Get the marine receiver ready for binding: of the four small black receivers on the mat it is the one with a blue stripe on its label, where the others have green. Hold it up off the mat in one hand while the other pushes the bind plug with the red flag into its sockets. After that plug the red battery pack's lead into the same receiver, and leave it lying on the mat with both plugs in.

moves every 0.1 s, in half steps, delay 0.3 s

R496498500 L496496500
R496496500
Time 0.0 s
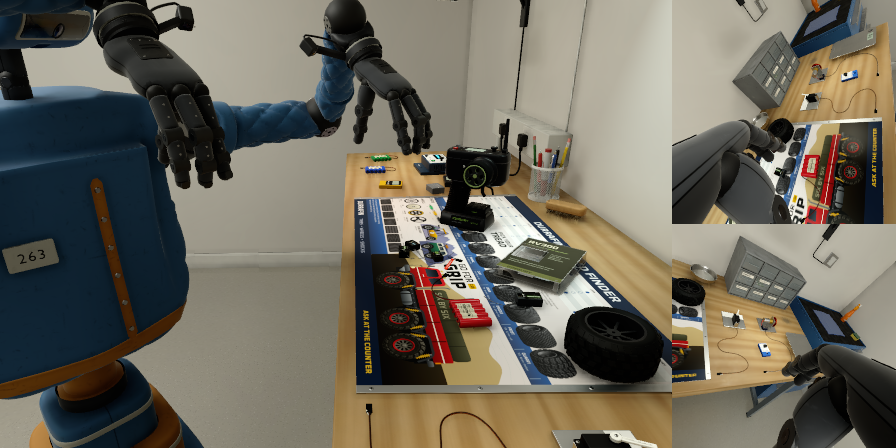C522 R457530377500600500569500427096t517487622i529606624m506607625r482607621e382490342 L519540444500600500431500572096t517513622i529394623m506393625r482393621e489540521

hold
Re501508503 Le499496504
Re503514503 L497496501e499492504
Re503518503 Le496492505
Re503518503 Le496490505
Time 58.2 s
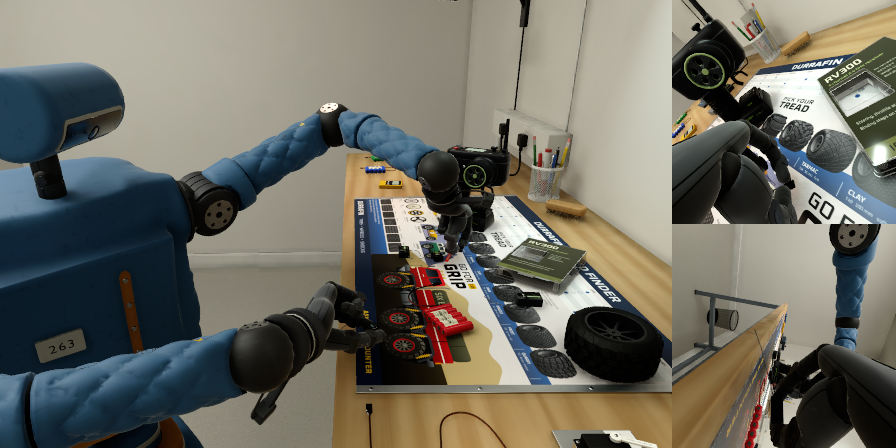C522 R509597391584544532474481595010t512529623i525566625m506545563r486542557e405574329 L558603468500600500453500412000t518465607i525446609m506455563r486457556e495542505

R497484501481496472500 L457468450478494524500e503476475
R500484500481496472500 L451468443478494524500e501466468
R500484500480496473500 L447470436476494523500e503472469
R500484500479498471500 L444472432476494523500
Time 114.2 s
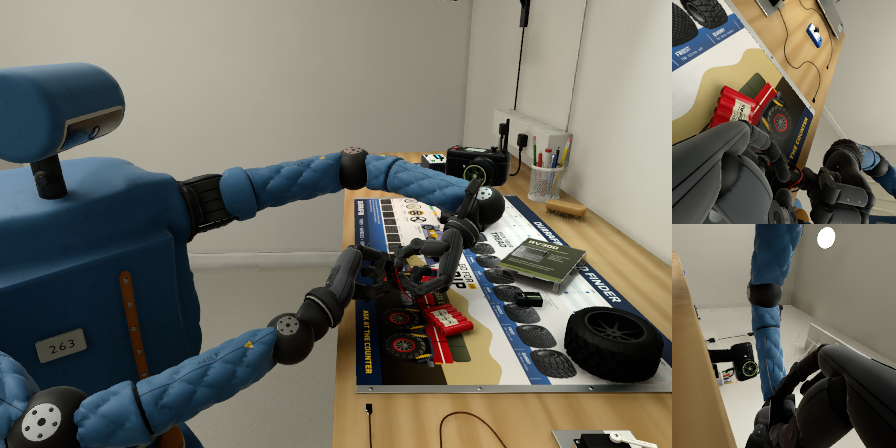C522 R520592426589526538494424565010t512528623i525565625m506545563r486542557e412604356 L522592423401513490484434573002t517467608i525443609m506456564r487458557e506564497

Lm500500504r500501504
hold
Lr500500501
Lr500500501
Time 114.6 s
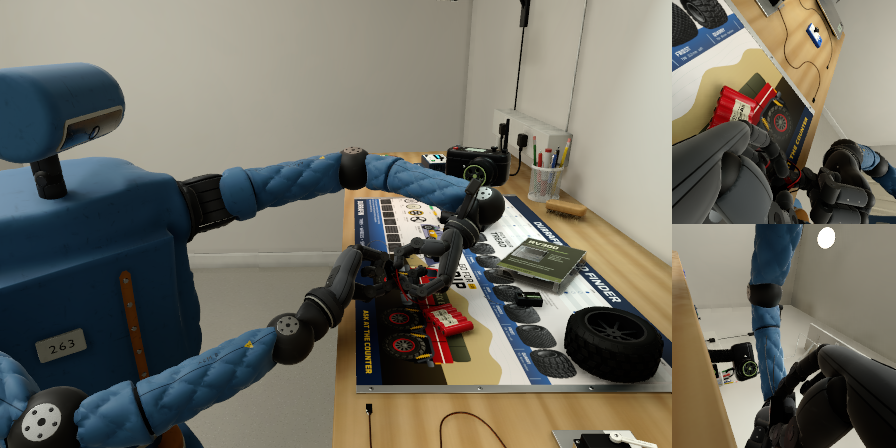C522 R520593426589526538494424565010t512528623i525565625m506545563r486542557e412604356 L522592423401513490484434574006t517470608i525439609m506456572r487460564e506564497

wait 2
L496494499504500500500
L497490497508498501500
L495490496518498502500
L492492497526498503500
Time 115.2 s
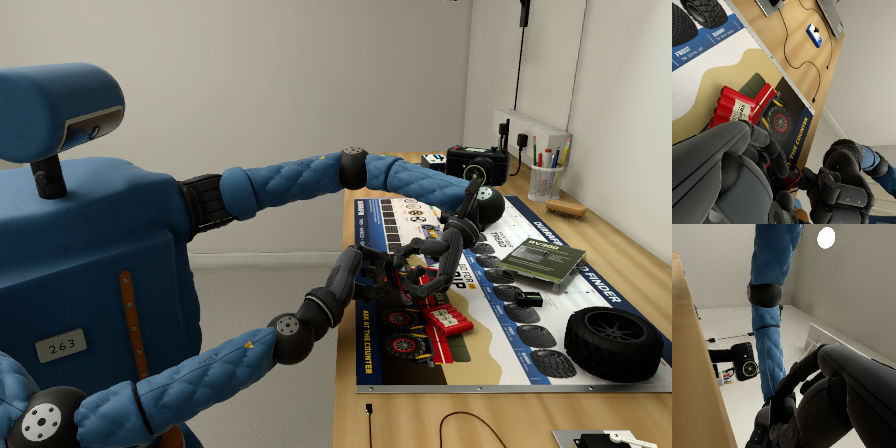C522 R520593426589526538494424565010t512528623i525565625m506545563r486542557e412604356 L522592423401513490484434573006t517469608i525439609m506456574r487460567e506564497

L492492497526496503500
L494494500525496503500
L494496500516498502500
L496496500
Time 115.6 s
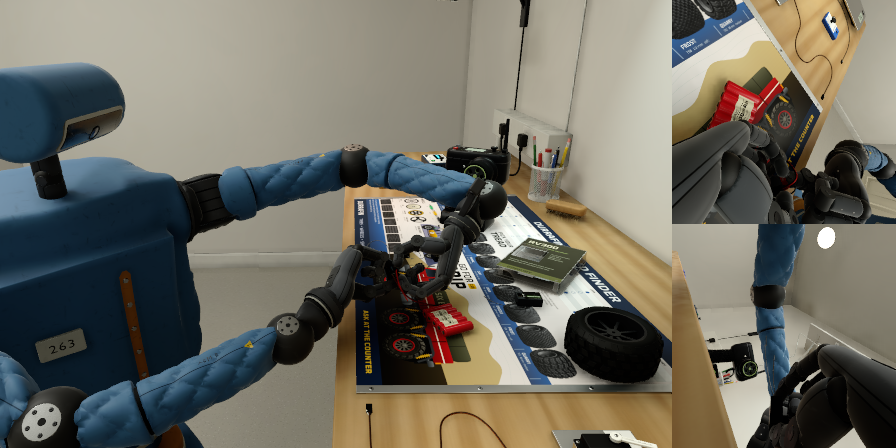C522 R520593426589526538494424565010t512528623i525565625m506545563r486542557e412604356 L521591423401512490484423562006t517469608i525439609m506456574r487460567e506562496

hold
hold
hold
L494496500
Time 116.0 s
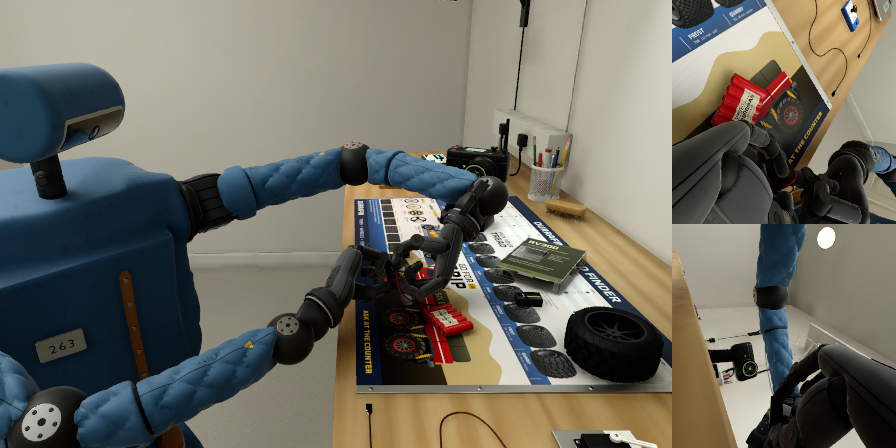C522 R520593426589526538494424565010t512528623i525565625m506545563r486542557e412604356 L521591423401512490484417554006t517469608i525439609m506456574r487460567e506561494

hold
hold
hold
Lt500495500i499505500
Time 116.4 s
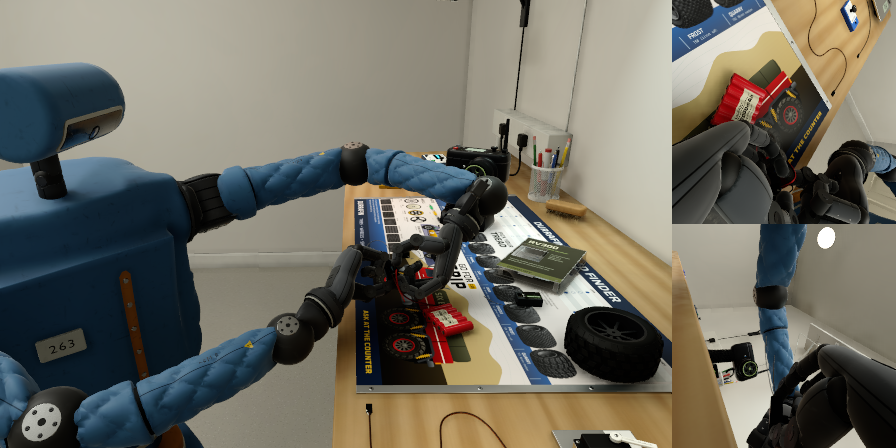C522 R520593426589526538494424565010t512528623i525565625m506545563r486542557e412604356 L521591423401512490484417554006t517469608i525439609m506456574r487460567e506561495

hold
Lt500495500i499505500
Lt500497500i499505500
Lt500497500i499505500
Lt500497499i499505499
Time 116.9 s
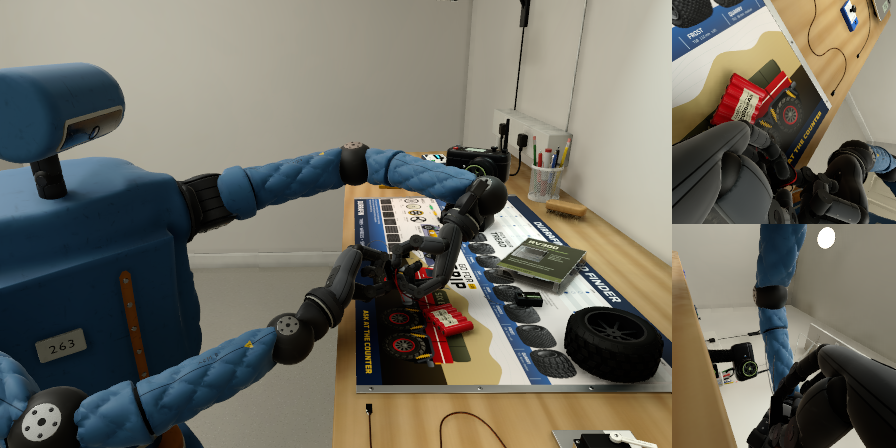C522 R520593426589526538494424565010t512528623i525565625m506545563r486542557e412604356 L521591423401512490484417554001t517466608i525442609m506456574r487460567e506561495

Lt500496499i499505499
Lt500498500i499505499
Lt500499499i500501499
Lt501496498i500503498m500500499r500500498
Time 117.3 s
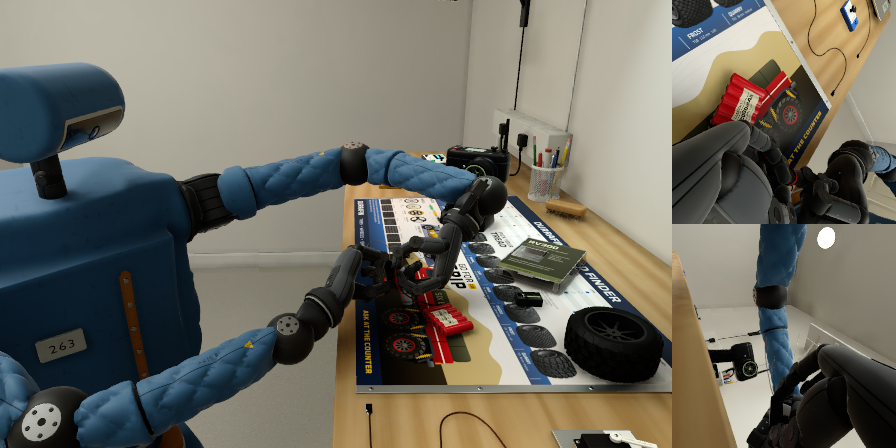C522 R520593426589526538494424565010t512528623i525565625m506545563r486542557e412604356 L521591423401512490484417554000t517463608i524448609m506456574r487460567e506561495

Lm500500497r500500497
hold
Lm500500497r500500497
L497498501t501495498i500504498m500500497r500500497
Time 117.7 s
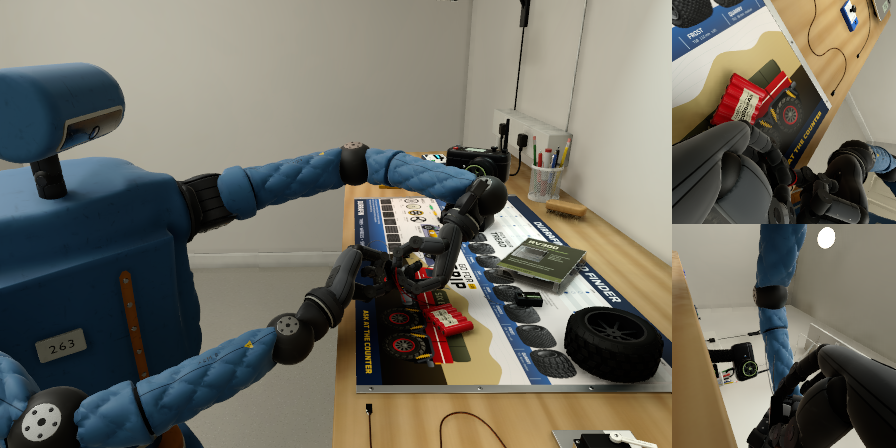C522 R520593426589526538494424565010t512528623i525565625m506545563r486542557e412604356 L521591423401512490484417554000t517462608i524450609m506456574r487460566e506561495

L497500503502500501500m500500497r500500497
L496502505m500500497r500500497
L497504503504500500500m500500497
L497506503t501494497i500504497m500500497r500499498
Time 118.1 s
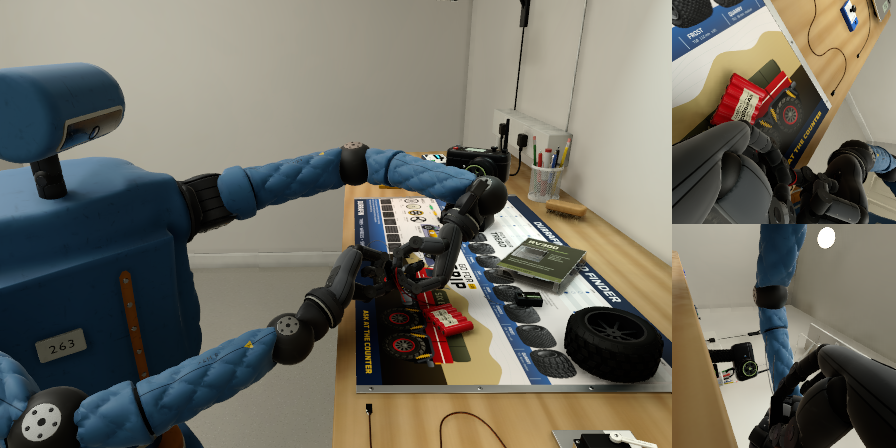C522 R520593426589526538494424565010t512528623i525565625m506545563r486542557e412604356 L521591423401512490484418554000t517461608i524450609m506456570r487460562e506561495

L497504503i500505496m500500497r500499498
L496504505t501492497i500506496
Lt501492496i500507495m500499498r500499498
Lt501491496
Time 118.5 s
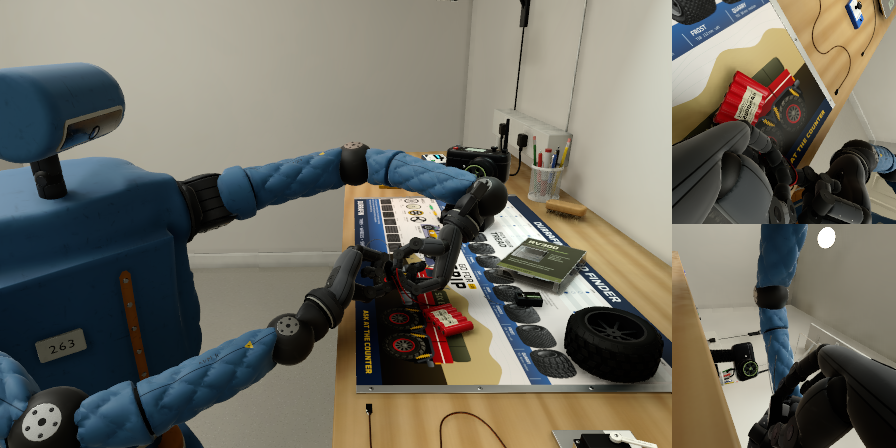C522 R520593426589526538494424565011t514528623i525565625m506545563r486542557e412604356 L521592423401512490485416553000t518461608i524451609m506456566r487460559e506561495

Li500508495r500499499
hold
Lr500499500
hold
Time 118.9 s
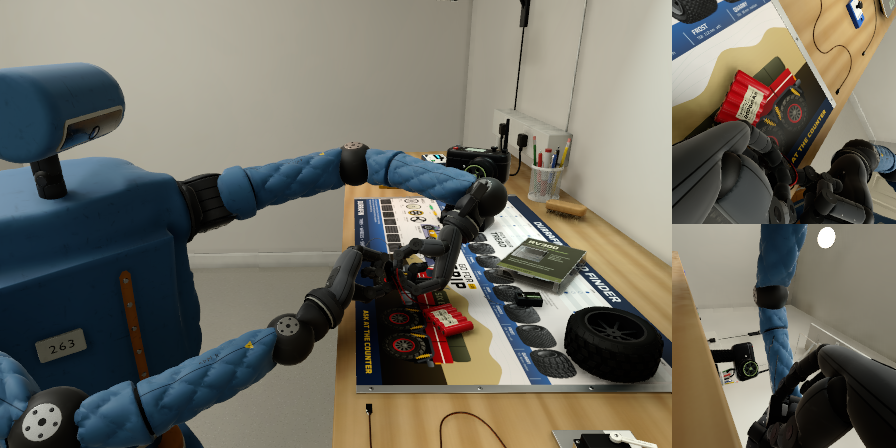C522 R520593426589526538494424565011t515528623i525565625m506545563r486542557e412604356 L521592424401512490484416553000t518461607i524451608m506455564r487458557e506561495

hold
hold
hold
hold
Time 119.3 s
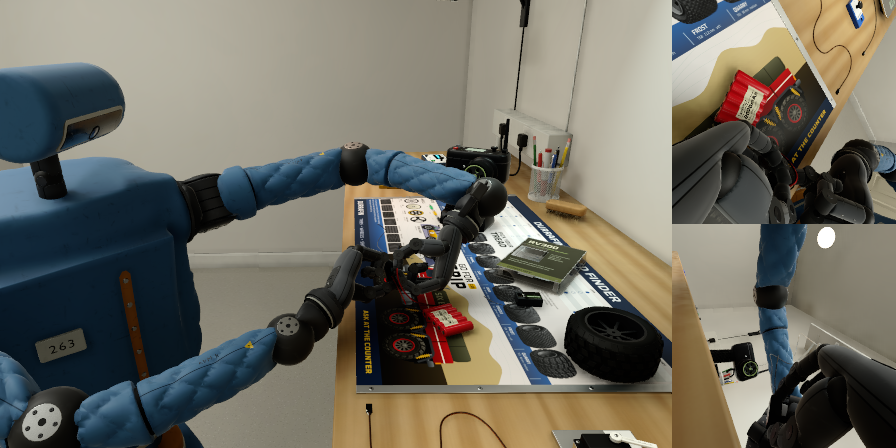C522 R520593426589526538494424565011t515527623i525565625m506545563r486542557e412604356 L521592424401512490484416553000t518461607i524452608m506455564r486457557e506561495

hold
hold
hold
hold
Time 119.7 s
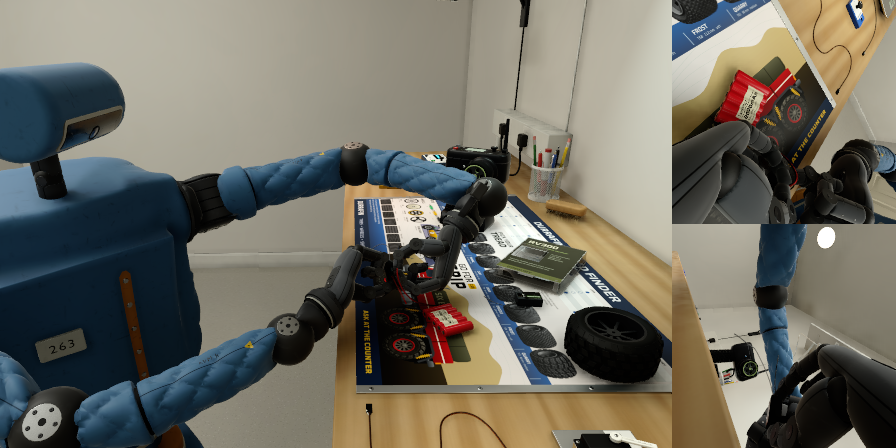C522 R520593426589526538494424565011t515527623i525565625m506545563r486542557e412604356 L521592424401512490484416553000t518461607i524452608m506455564r486457557e506561495

hold
hold
L497504503504500501500
L496504505506498502500
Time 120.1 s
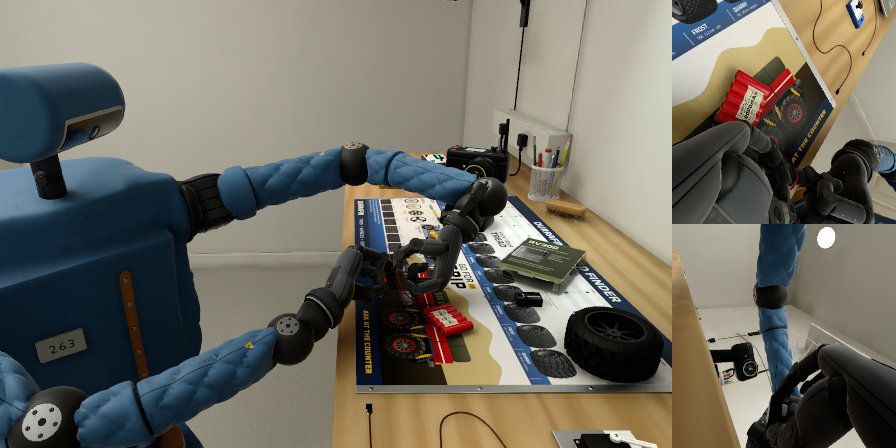C522 R520593426589526538494424565011t515527623i525565625m506545563r486542557e412604356 L521592424401512490484416553000t518461607i524452608m506455564r486457557e506561495

L496506505
L493506506
hold
Lt501490495
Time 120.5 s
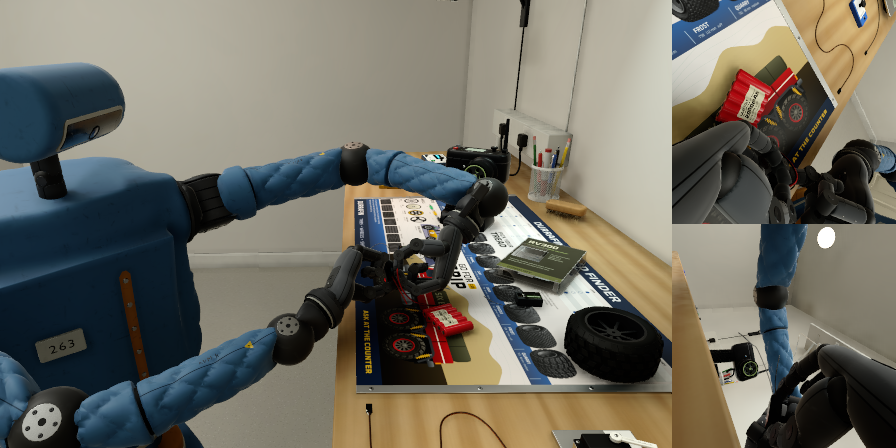C522 R520593426589526538494424565011t515527623i525565625m506545563r486542557e412604356 L521592424401511490485415551000t518461607i524452608m506455564r486457557e506561495

L497504503
hold
hold
hold
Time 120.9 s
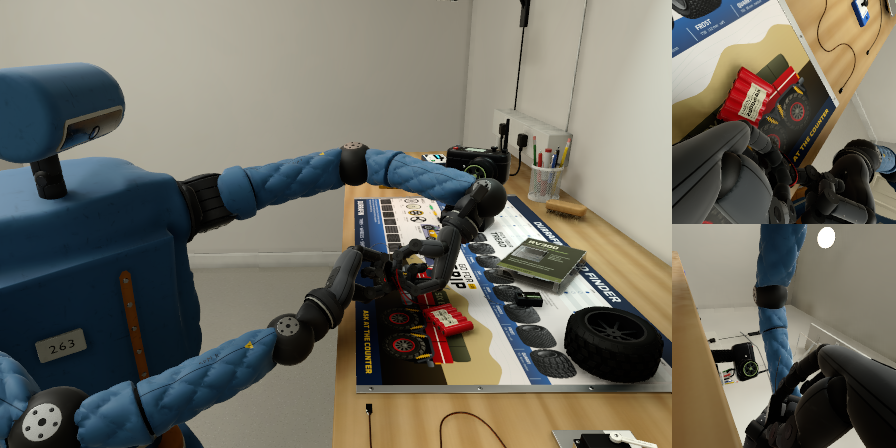C522 R520593426589526538494424565012t516527624i525565625m506545563r486542557e412604357 L521593424401511489485415551000t518461607i524452608m506455564r486457557e506561495

hold
hold
hold
hold
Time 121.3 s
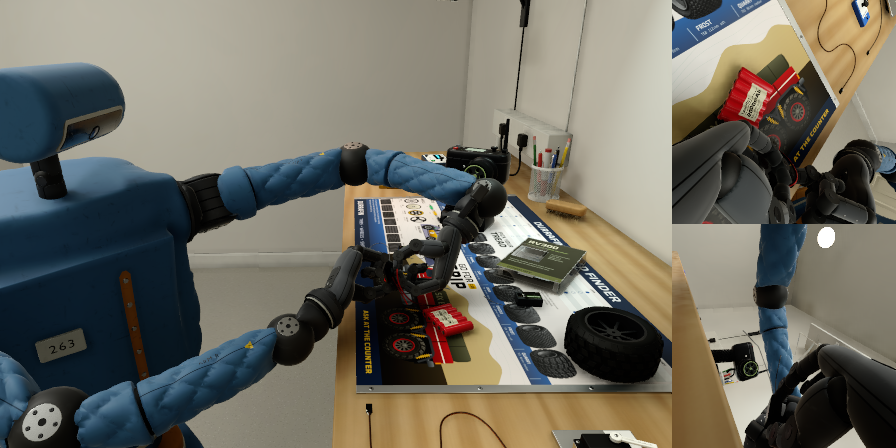C522 R520593426589526538494424565012t516527624i525565625m506545563r486542557e412604357 L521593424401511489485415551000t518461607i524452608m506455564r486457557e506561495

hold
hold
hold
hold
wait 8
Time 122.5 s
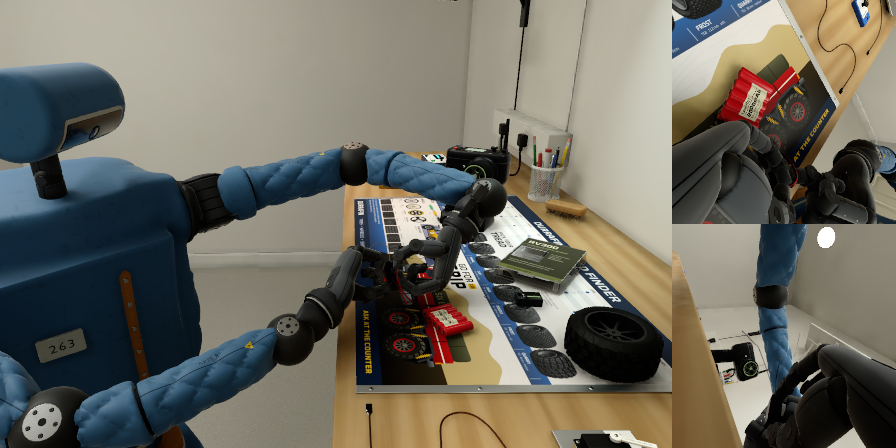C522 R520593426589526538494424565012t516527624i525565625m506545563r486542557e412604357 L521593424401511489485415551000t518461607i524452608m506455564r486457557e506561495

hold
hold
hold
hold
hold
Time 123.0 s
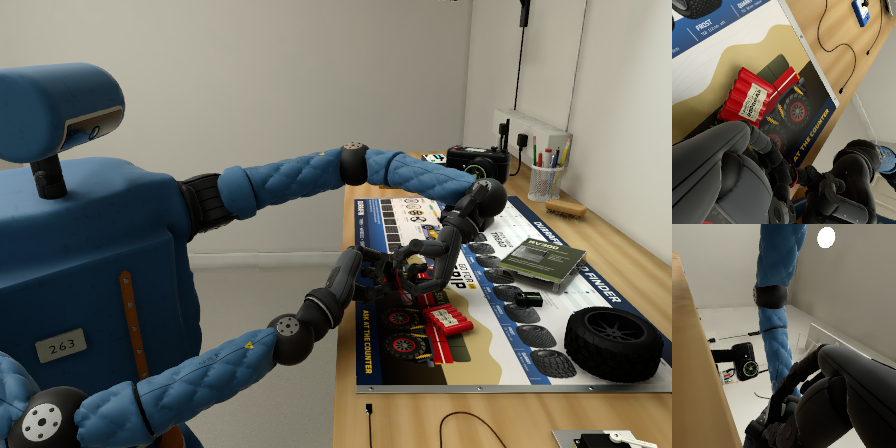C522 R520593426589526538494424565012t516527624i525565625m506545563r486542557e412604357 L521593424401511489485415551000t518461607i524452608m506455564r486457557e506561495

hold
hold
hold
hold
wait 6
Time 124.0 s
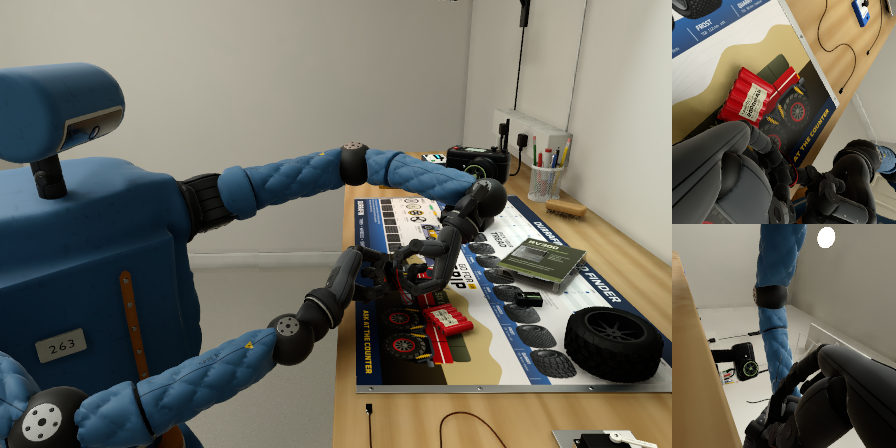C522 R520593426589526538494424565012t516527624i525565625m506545563r486542557e412604357 L521593424401511489485415551000t518461607i524452608m506455564r486457557e506561495

hold
L496500500500500500500
L496496499496502499500
L497494497
L495494496
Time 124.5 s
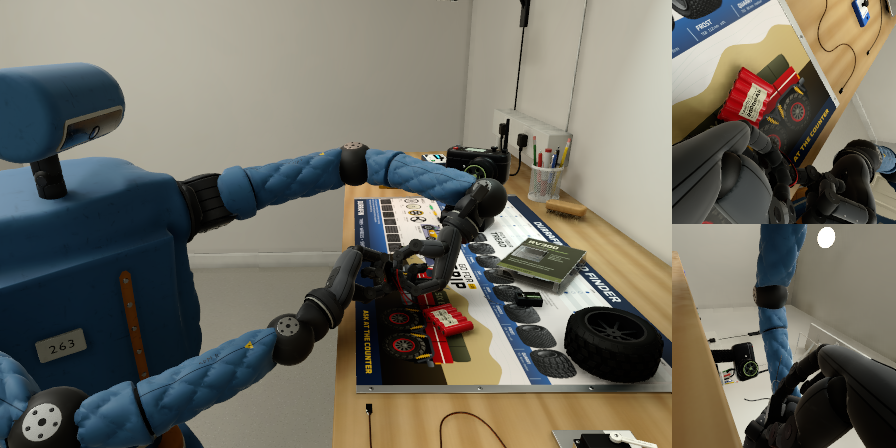C522 R520593426589526538494424565012t516527624i525565625m506545563r486542557e412604357 L521593424401511489485415551000t517461607i524452608m506455564r486457557e506561495

Lt501493497i500505497
Lt501494498i500504498m500501502r500501501
Li500505497r500501502
Lt501493497
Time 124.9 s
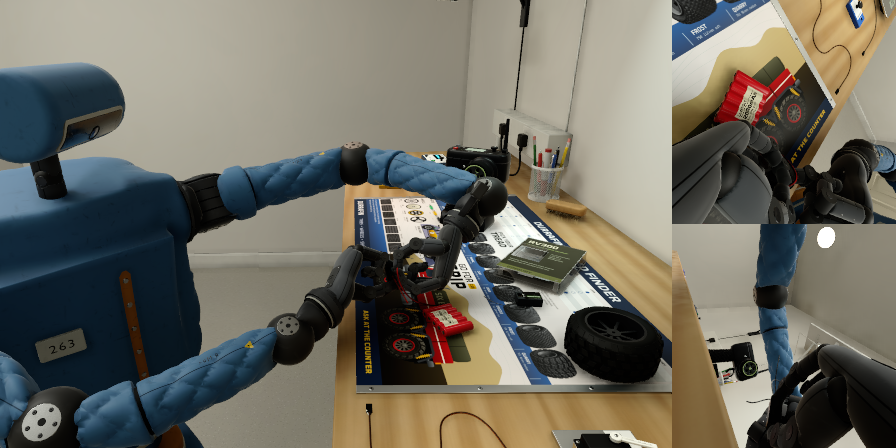C522 R520593426589526538494424565011t514527623i525565625m506545563r486542557e412604356 L521592423401512490485416552000t517461607i524452608m506455564r486457557e506561495

Lt501492496i499506495
Lt501491496
Li500507495m500500499r500500499
Lt502490496
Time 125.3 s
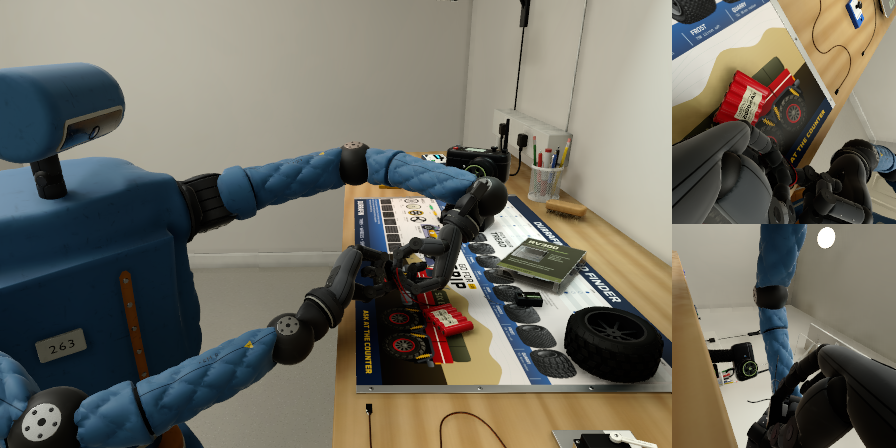C522 R520593426589526538494424565011t514527623i525565625m506545563r486542557e412604356 L521592423401512490485416552000t517461608i524452608m506456565r487458558e506561495

Lt501494497i500503497m500500501r500500501
Lt501502499i501495499m500500506r500501505
Lt500508500i501488500m500501508r500502507
Lt500509501i501487501m500501508r500502507
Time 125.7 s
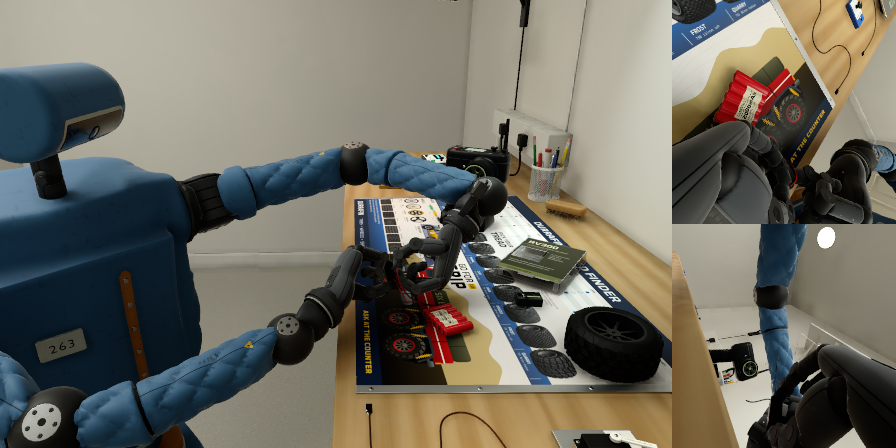C522 R520593426589526538494424565011t514527623i525565625m506545563r486542557e412604356 L521592423401512490485416552000t517460607i524451608m506456565r487458558e506561495

Lt500508501i501490502m500500505r500500504
Lt500503500i500497501
hold
Lt500499500
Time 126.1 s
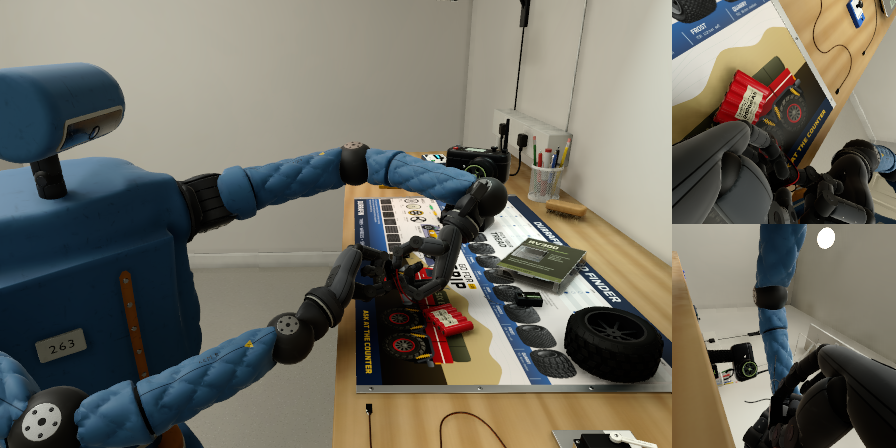C522 R520592426589526538494424565011t513528623i525565625m506545563r486542557e412604356 L521592423401512490485416552003t517468608i525440608m506457574r487460565e506561495

hold
hold
hold
L506492502
L514490503
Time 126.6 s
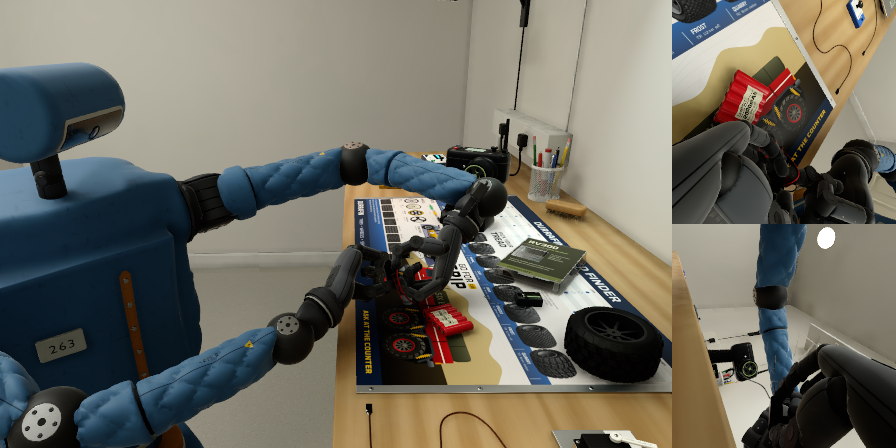C522 R520592426589526538494424565011t512528623i525565625m506545563r486542557e412604356 L521592423401512490485416552005t517469608i525438609m506456575r487459566e506561495

L521488506
L524486511499500497500
L517484511493504489500
L508484507489508479500
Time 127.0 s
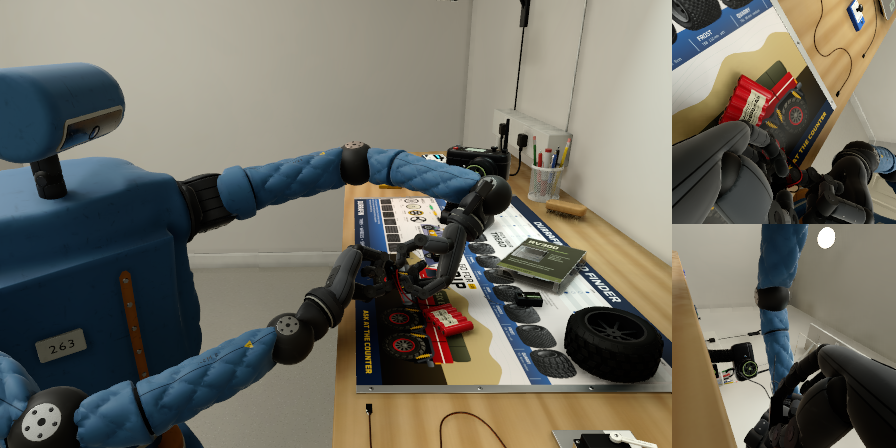C522 R520593426589526538494424565011t512528623i525565625m506545563r486542557e412604356 L523591424401512490485416552005t517469608i525438609m506456575r487459566e507560493

L502484505487508472500
L500484504487508472500
L503484503486508474500
L504484501486508474500
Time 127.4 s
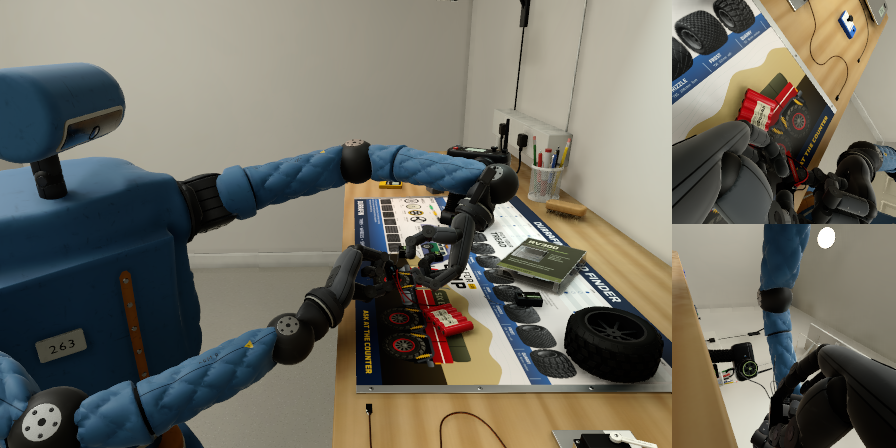C522 R520593426589526538494424565011t512528623i525565625m506545563r486542557e412604356 L527589426403522492478421558005t517469608i525438609m506456575r487459566e507559492

L504484501485510471500
L504484501485510471500
L504484501487508472500
L504482501486508474500
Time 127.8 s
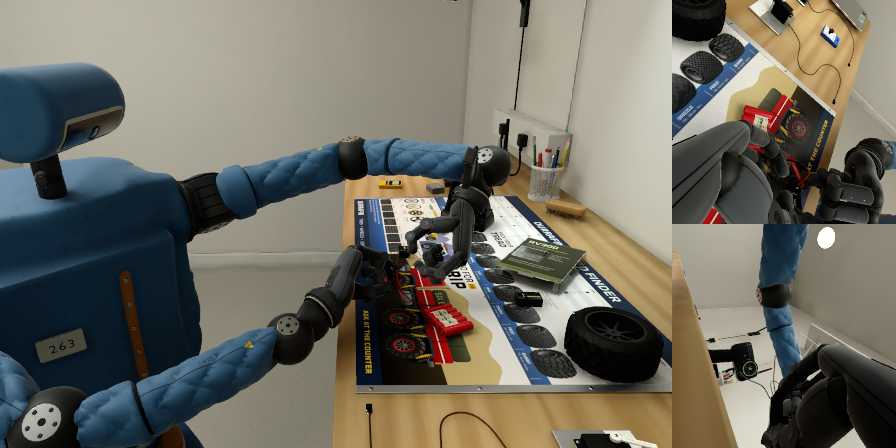C522 R520593426589526538494424565011t512528623i525565625m506545563r486542557e412604356 L529586426410543496466436569005t517469608i525438609m506456575r487459566e505558496

L504482500486508474500
L504482500487508472500
L504482500487510472500
L503482499486510474500
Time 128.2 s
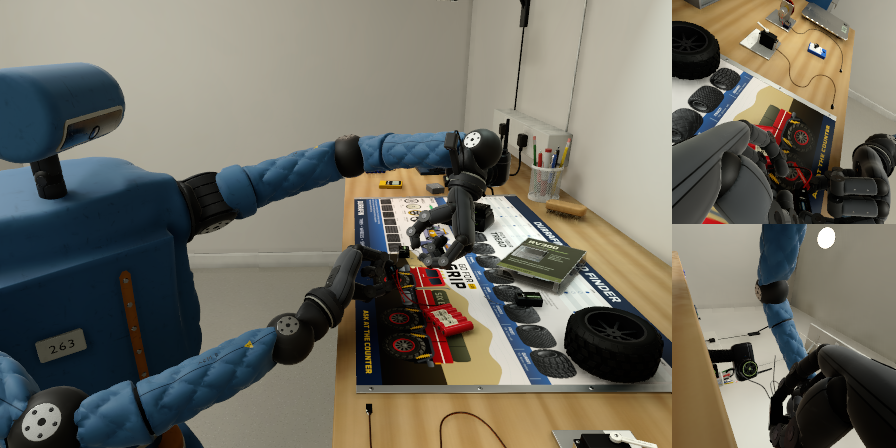C522 R520593426589526538494424565011t512528623i525565625m506545563r486542557e412604356 L531584427421561495459451577005t517469608i525438609m506456575r487459566e503558500

L505482498484508473500
L505482498485508471500
L505480498487508472500
L503482497488508474500
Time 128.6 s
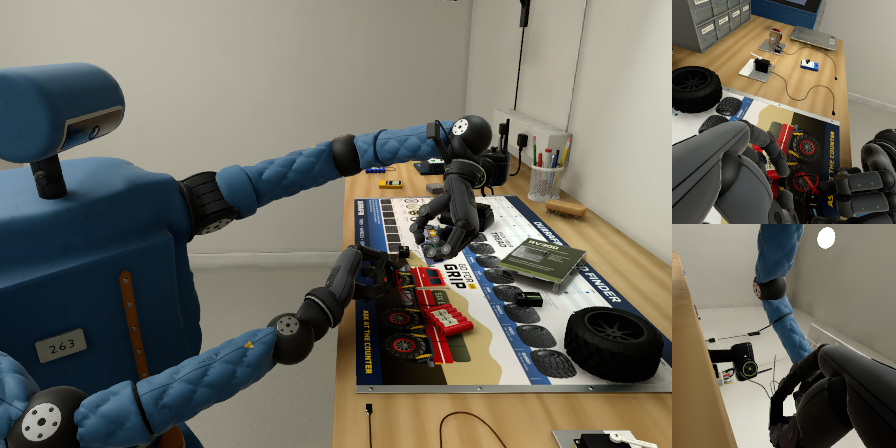C522 R520593426589526538494424565011t512528623i525565625m506545563r486542557e412604356 L533582426432574494456467583005t517469608i525438609m506456575r487459566e502558502

L501488498493506485500
hold
L498496499498500499500
hold
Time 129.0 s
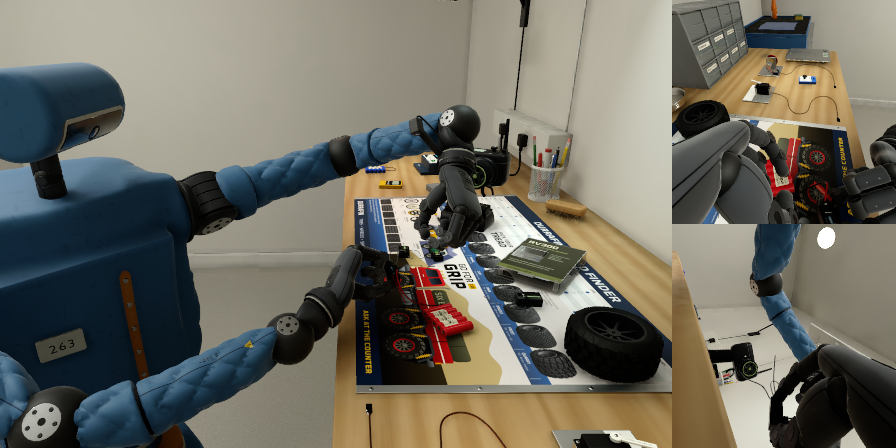C522 R519592426589526538494424565011t512528623i525565625m506545563r486542557e412604356 L535579425448585490457484589005t517469608i525438609m506456575r487459566e501559506

L496498500
hold
Lt499503504i500496506
Lt499515512i501482514
Lt500527515i503467515
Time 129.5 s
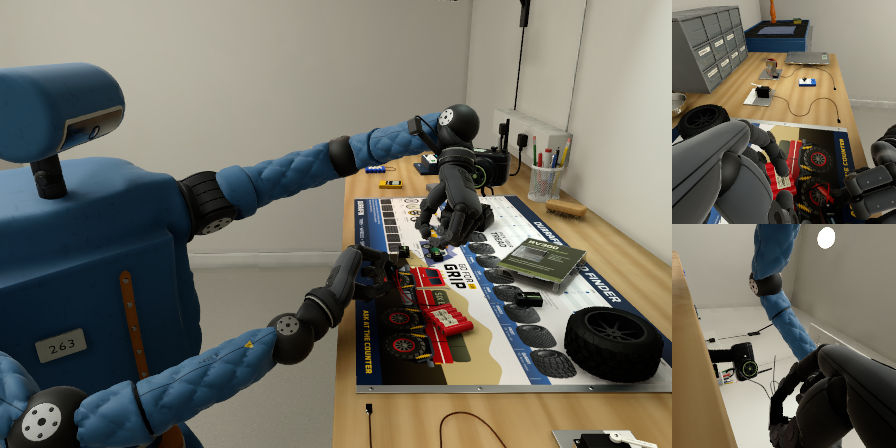C522 R520593426589526538494424565011t512528623i525565625m506545563r486542557e412604356 L536579425448585489457485589005t517469608i525438609m506456575r487459566e500560506

Lt501536510i503466508
Lt501530503i503475500
hold
hold
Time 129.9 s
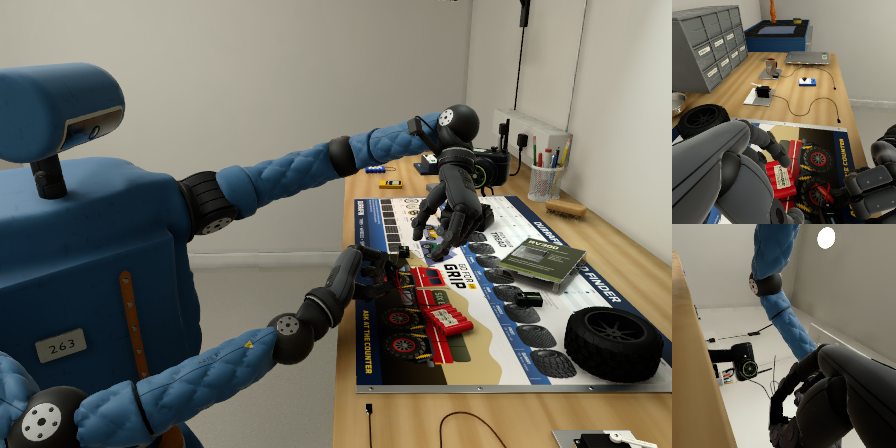C522 R520593426589526538494424565011t512528623i525565625m506545563r486542557e412604356 L536579425448585489457485589038t517489622i527412625m506456575r487459566e500560506

hold
hold
hold
R496500499494500500500 Lt500492502i500502501
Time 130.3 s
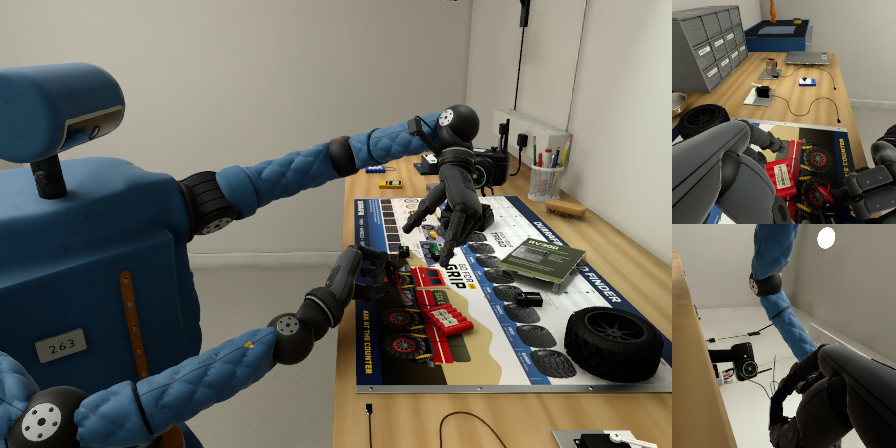C522 R520593426589526538494424565011t512528623i525565625m506545563r486542557e412604356 L536579425448585489457485589071t517512622i529394624m506456575r487459566e500560506

R497504497485502501500 L496498500t499486502i499507502
R495506496478504502500 L496500500t500483501i499511501
R496508494473504503500 L494502500t500488500i499512500
R496510492471506504500 L494504500t500490500i499510500
R496510494469506503500 L494504500t500489500i499511500
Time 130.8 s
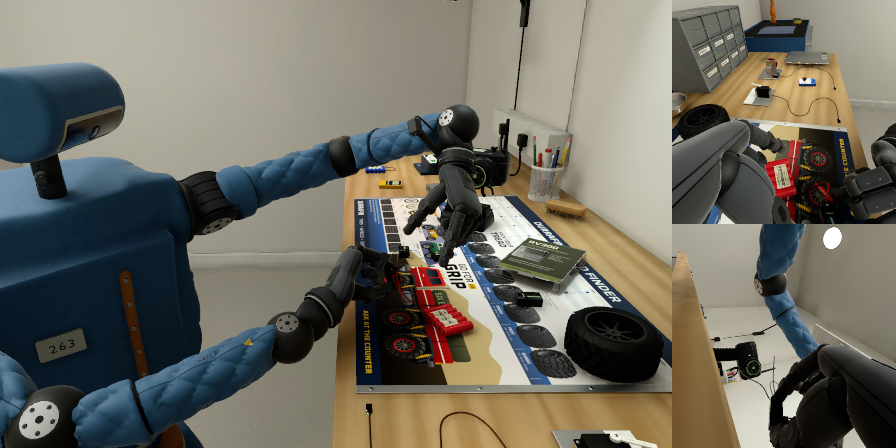C522 R520594426589529535495429570011t512528623i525565625m506545563r486542557e413600353 L535579425448585489457485589058t517503624i529399625m506456575r487459566e500560506

R496512494469504503500 L494506500t500485500i499512500
R496512492469504503500 L492508499t500488500i499510500
R496510494471506502500 L492510497t500491500i499511500
R495510496476504502500 L492510497t500494500i499512500
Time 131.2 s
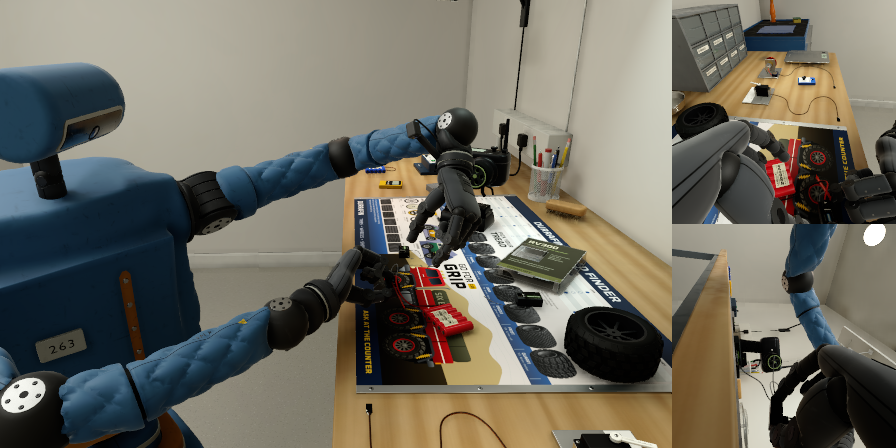C522 R519597424589537526500444583011t512528623i525565625m506545563r486542557e414590349 L535581425448585489457485589040t517490624i527412625m506456575r487459566e500560506

R495512496484502503500 L492512499t500493500i499513500
R497512497490502503500 L490512498t500501499i500503499
R496510499 L490510498t500494498i499507498m500500499r500500499
R497508501 L492510497t500497500i500504500m500500499r500500501
